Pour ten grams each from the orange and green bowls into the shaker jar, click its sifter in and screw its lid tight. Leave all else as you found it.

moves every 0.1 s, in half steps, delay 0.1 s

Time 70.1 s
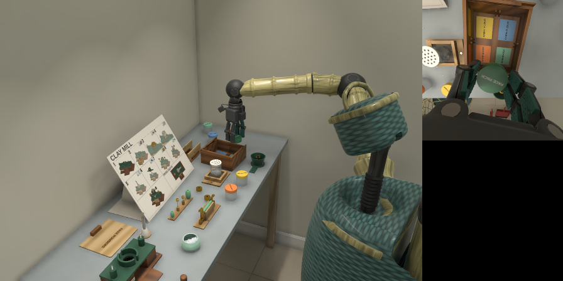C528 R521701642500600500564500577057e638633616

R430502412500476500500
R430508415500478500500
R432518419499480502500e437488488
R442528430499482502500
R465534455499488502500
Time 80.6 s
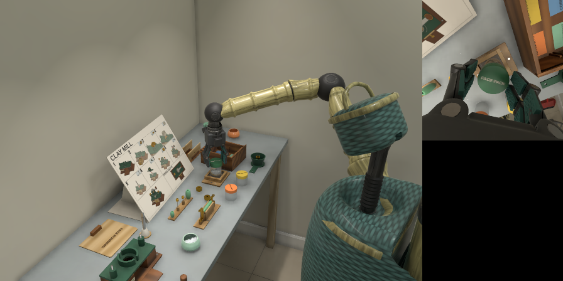C528 R500715613500600500591500542067e617632615

R500500497501398498500
R500500500501414498500
R498500499500432500500
R498498499500460500500
R500500500500484500500
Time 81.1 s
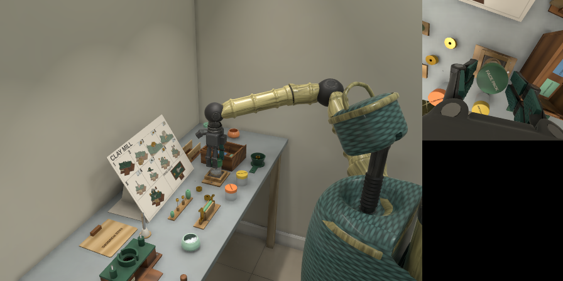C528 R500715612500600500535500594067e618639618

hold
R498500499500502500472
R500500497500502500500
hold
hold
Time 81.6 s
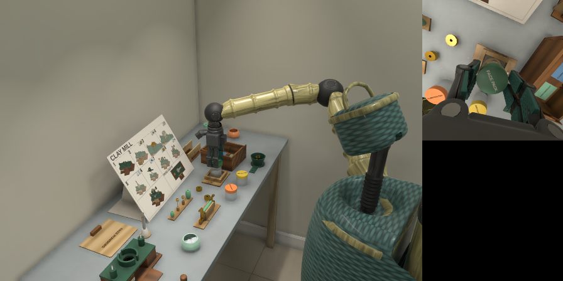C528 R500715612500600500532500595057e618640619

hold
R500500500500518500500
R500500500500542500500e496482492
R500500500500570500500
R498500499500590500500
R498500499500598500500
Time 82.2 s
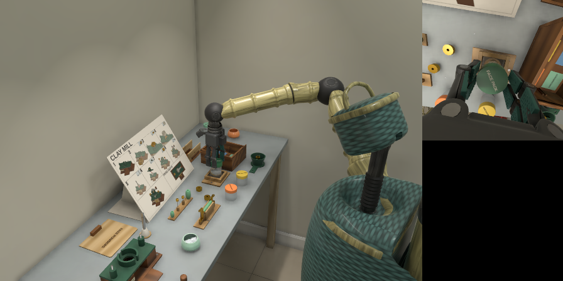C528 R500715612500600500558500581057e618637617

R498500499499600502500
R498500499499600502500
R498500499499602502500
R497500497499602502500e492464478
R497500497500602503500
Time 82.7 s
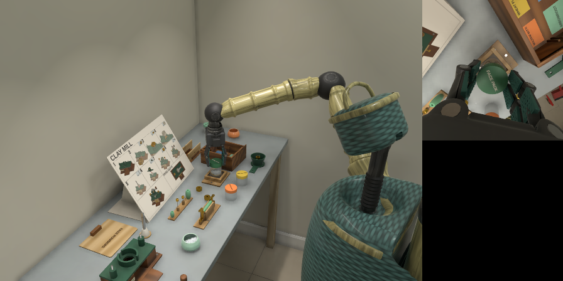C528 R500715613501600500600499502057e616629613

R496500499500602503500
R496500499500600503500
R496500499500600503500e486460470
R496500499500602503500
R496500499500602503500
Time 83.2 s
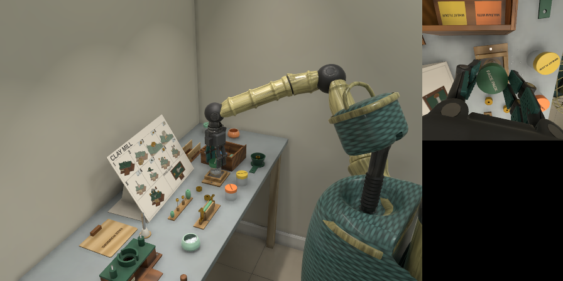C528 R500715612501600500560499420057e613619606

R496500499502602501500
R496502499502600501500e476454457
R496502499502600501500
R497502500502602501500
R497502500502602501500
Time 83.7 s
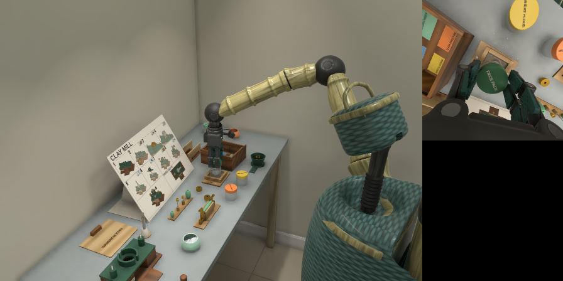C528 R500715612500600499470499405057e608609596

R497502500502602501500e466456445
R497502500502600501500
R497502500500586503500e479478469
R496502502500566503500e500500500
R497500503499538502500
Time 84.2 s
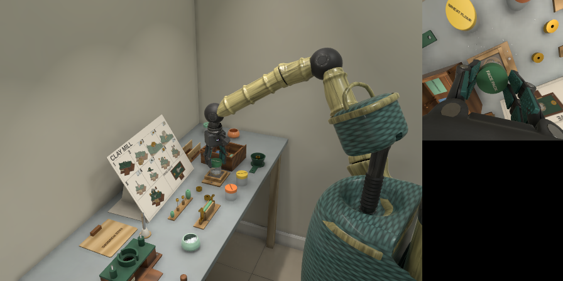C528 R500716612501600500406501465057e601599584

R499500502499514502500e508506509
R497502500
hold
hold
hold
hold
